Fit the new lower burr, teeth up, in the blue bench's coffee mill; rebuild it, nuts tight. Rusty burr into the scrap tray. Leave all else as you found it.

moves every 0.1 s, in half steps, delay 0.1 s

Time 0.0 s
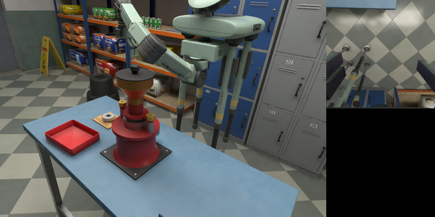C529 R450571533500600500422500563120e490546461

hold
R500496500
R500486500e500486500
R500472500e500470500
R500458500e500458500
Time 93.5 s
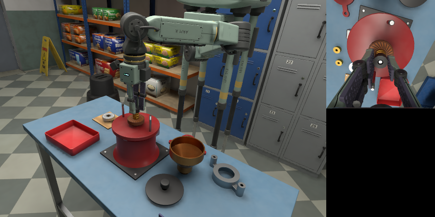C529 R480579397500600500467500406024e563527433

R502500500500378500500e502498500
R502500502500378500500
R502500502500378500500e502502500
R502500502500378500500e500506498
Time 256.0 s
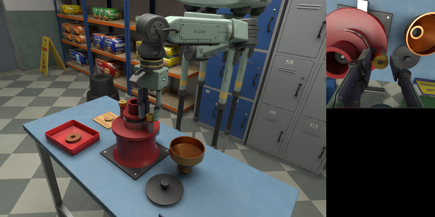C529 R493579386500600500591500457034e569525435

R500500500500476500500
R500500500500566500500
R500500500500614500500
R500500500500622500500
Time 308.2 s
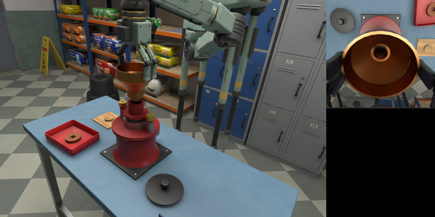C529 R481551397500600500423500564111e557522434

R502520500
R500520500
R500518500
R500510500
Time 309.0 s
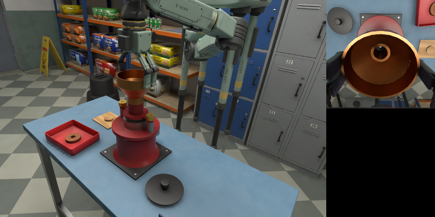C529 R481557397500600500423500564111e558525433

hold
hold
hold
hold
R500492500
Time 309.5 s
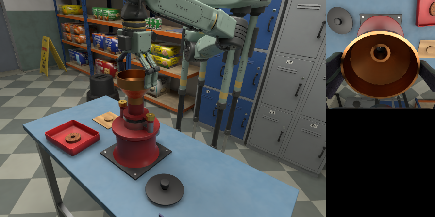C529 R481557397500600500423500564118e559525433

R500480500
R500460500
R500440500
R505430490500496500500
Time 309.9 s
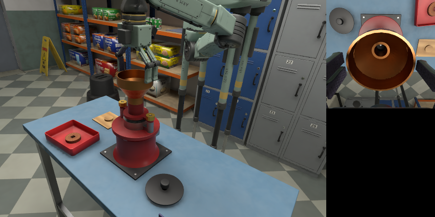C529 R481552397500600500423500564118e557523433

R516430475500492500500
R530452452500488500460
R544488429500484500460
R553520412500484498460
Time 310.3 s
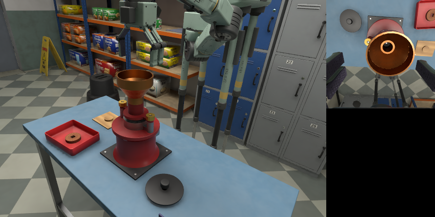C529 R485539390500600500419500559117e553517436

R555536408500484498460
R551542418498484500460
R541546431498486500460
R530560450498486500460
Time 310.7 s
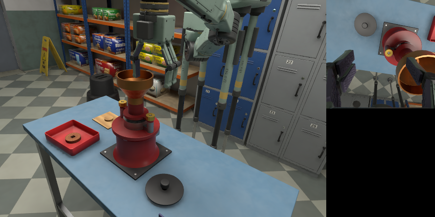C529 R496547373500600501413500549086e552520434

R521582464498486500467
R518600473498486500500
R516606477500484500500
R512606479500484500500
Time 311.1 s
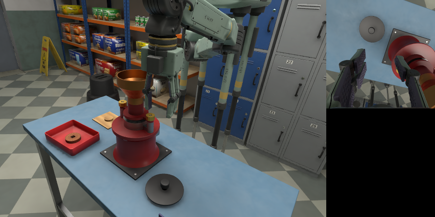C529 R500562366500600500409500541054e556528431

R512608477500484500500
R514610477498484500500
R516608477498482500500
R514608479500482500500
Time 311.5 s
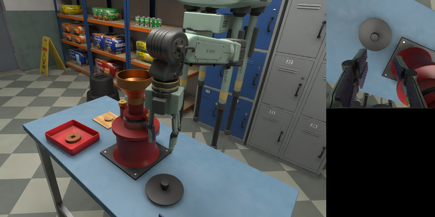C529 R503587361500600500404500528048e560539429

R512606479500484500500
R512592481500486500500
R509570487500490500500
R505542492498494500500
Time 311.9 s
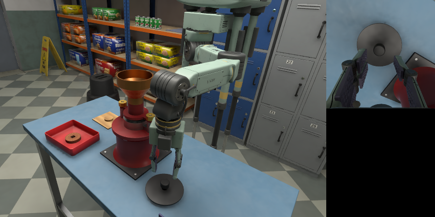C529 R506608356500600501401500517048e561550427

hold
hold
R500498500
hold
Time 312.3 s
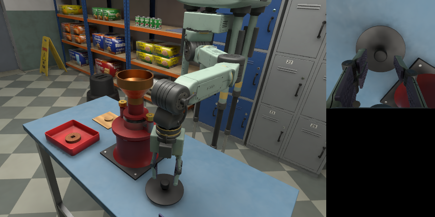C529 R506612356500600500401500515048e561553427

R500512500
R500530500
R500542500500500500460
R500536500500500500460
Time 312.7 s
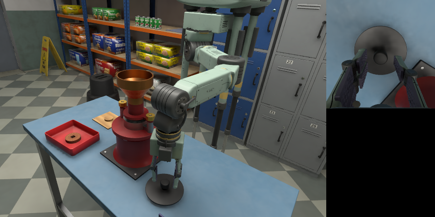C529 R506615356501600500401500516048e561554427

R500524500500500500460
R500510500500500500460
R500502500500500502464
hold
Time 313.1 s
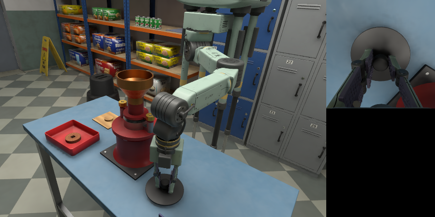C529 R506620356501600500401501516027e561557427

R500500500500500500500
hold
hold
R500492500
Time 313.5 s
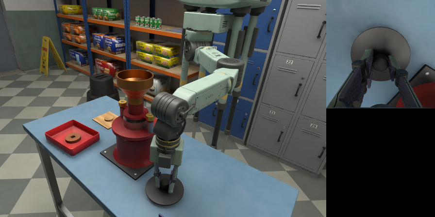C529 R506620356500600500401500515026e562557427

R500478500
R498450502500506500500
R498422506500510500500
R495402510500512500500
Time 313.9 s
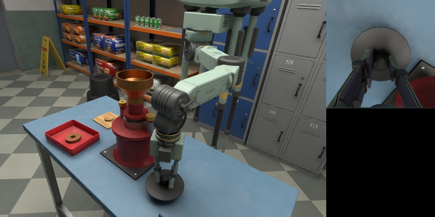C529 R506613356500600500402500518026e562554427

R493394513500514500500
R491390515500514500500
R489394517502514500500
R489392517502514500500
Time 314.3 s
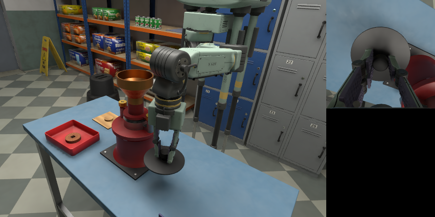C529 R505591359500600500404500527026e562544428

R486392519500514500500
R488394519500514498500
R488392519500514500500
R488392519500514500500
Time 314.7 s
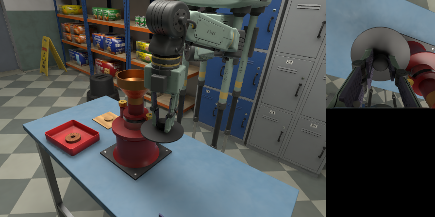C529 R502568363500600500407500538026e558533430

R488396521500514500500
R482396529500514500500
R475406540500514500500
R463426557500514498500
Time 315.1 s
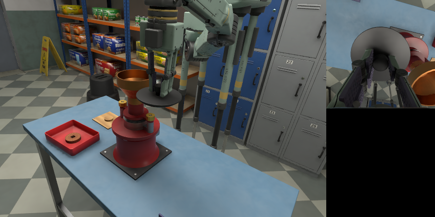C529 R499546368500600500412500547026e551522433

R454446573500514498500
R447474584502514500500
R447492588502514500500
R452504580502512500500
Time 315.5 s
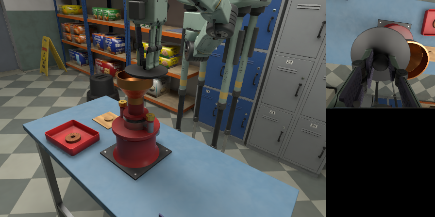C529 R489536384500600500417500556026e550515436

R461508565502510500500
R473520544502508500500
R482530529
R493524513502502502500
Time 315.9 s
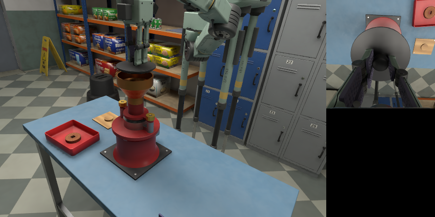C529 R481539396501600500421501561026e552516436

hold
hold
hold
R498504500
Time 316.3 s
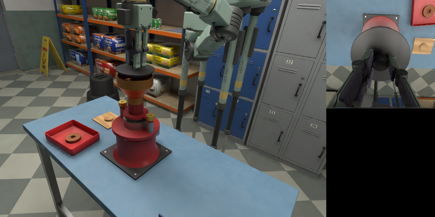C529 R481541397500600501421500562026e553517435

R498510500498500500500
R500514500
R500514500
R500514500
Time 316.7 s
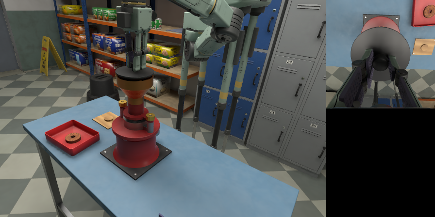C529 R481544397500600500421500562026e554518435

R500512500
hold
hold
R500502500500500500510
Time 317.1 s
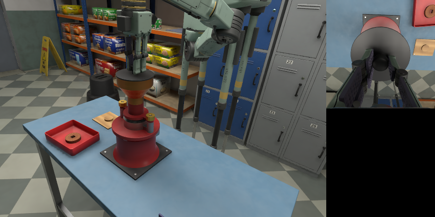C529 R481545397500600500421500562026e555519435

R500502500500500500508
hold
hold
R500494500500500500540
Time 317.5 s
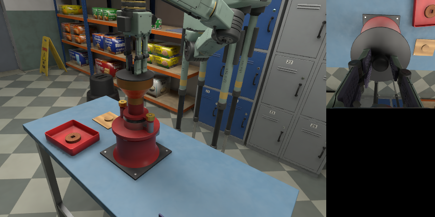C529 R481546397500600500421500562034e555519435

R500472500500500500540
R504450504500500500540
R520454524500500500540
R540472547500500500540e551480518
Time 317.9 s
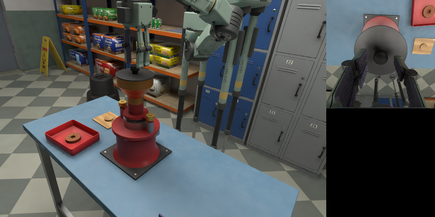C529 R481539398500600500421500562053e554517436

R559494567500500500540
R570508580502500500540
R576516586502500500540
R572516584502500500536
